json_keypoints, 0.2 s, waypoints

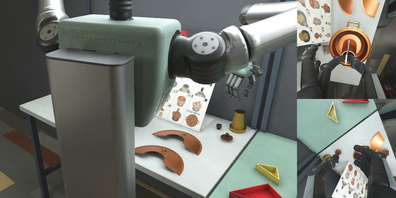R 461 -327 324, 1 1 -100, -69 73 0, 38, tips 0 -29 145, 23 27 146, 0 27 146, -23 27 147. L 557 245 399, 10 -3 -99, -96 25 -10, 0, tips 0 9 144, 23 -78 145, 0 -6 146, -23 -78 145. Base. Camera -624 -351 748, 85 34 -40, 37 -93 1
{"right": {"points": [459.7, -327.2, 444.4, 480.3, -347.5, 324.4, 440.7, -305.6, 324.4], "thumb": [0.0, -28.8, 144.7], "index": [23.0, 27.0, 146.4], "middle": [0.0, 26.5, 146.4], "ring": [-23.0, 26.7, 146.9]}, "left": {"points": [545.4, 249.4, 518.3, 547.3, 247.7, 397.9, 566.6, 242.8, 400.0], "thumb": [0.0, 8.6, 144.2], "index": [23.0, -77.8, 144.7], "middle": [0.0, -6.0, 146.3], "ring": [-23.0, -78.1, 144.9]}, "base": [0.0, 0.0, 0.000]}

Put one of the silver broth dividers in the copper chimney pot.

{"right": {"points": [460.4, -326.8, 444.2, 481.0, -346.9, 324.2, 441.5, -305.2, 324.2], "thumb": [0.0, -28.5, 144.5], "index": [23.0, 26.5, 146.4], "middle": [0.0, 26.4, 146.3], "ring": [-23.0, 26.6, 147.0]}, "left": {"points": [538.9, 234.1, 437.5, 540.8, 231.8, 317.1, 560.0, 226.8, 319.1], "thumb": [0.0, -5.6, 136.8], "index": [23.0, -77.4, 144.9], "middle": [0.0, 18.0, 132.3], "ring": [-23.0, -78.4, 144.7]}, "base": [0.2, 0.1, 0.000]}
